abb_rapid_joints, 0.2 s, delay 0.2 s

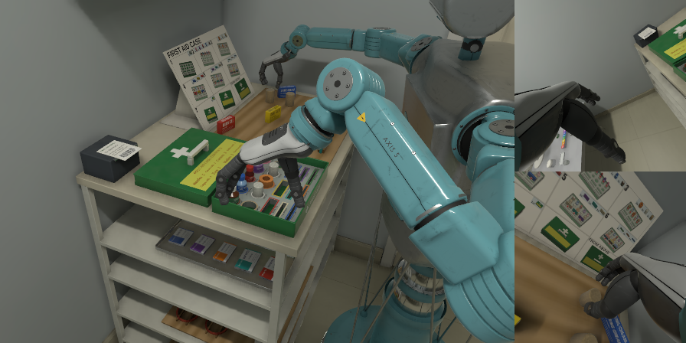R joints 58 78 -53 63 73 -49 19, 500 -677 97, 0 1 -100, 86 -52 -1, 47, tips 15 16 124, 21 78 126, 4 78 125. L joints 88 75 -51 127 77 -91 48, 441 321 293, 0 0 -100, -100 0 0, 96, tips 15 12 123, 21 -106 124, 4 -106 125. Torso joints 294. Base. Camera 408 834 680, 7 -83 -55, -99 -11 4
T_ROB_R: MoveAbsJ [58.4,77.7,-53.3,63.3,73.3,-49.4,18.9], vmax, fine, tool0;
T_ROB_R: g_MoveTo 47.2;
T_ROB_R: Set_thumb [15.0,15.7,124.2];
T_ROB_R: Set_index [21.4,77.8,125.6];
T_ROB_R: Set_middle [4.0,77.9,125.2];
T_ROB_L: MoveAbsJ [88.1,74.6,-51.1,127.2,77.0,-91.4,48.4], vmax, fine, tool0;
T_ROB_L: g_MoveTo 96.0;
T_ROB_L: Set_thumb [15.2,12.0,123.1];
T_ROB_L: Set_index [21.2,-105.7,124.2];
T_ROB_L: Set_middle [4.1,-106.2,125.3];
Set_torso [294.3];
Set_base [0.0,0.0,0.0];

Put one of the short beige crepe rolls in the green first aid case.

T_ROB_R: MoveAbsJ [60.0,74.9,-53.4,56.1,73.9,-48.5,13.9], vmax, fine, tool0;
T_ROB_R: g_MoveTo 47.6;
T_ROB_R: Set_index [21.6,78.5,125.4];
T_ROB_R: Set_middle [4.1,78.1,125.3];
Set_base [-0.2,0.0,0.0];
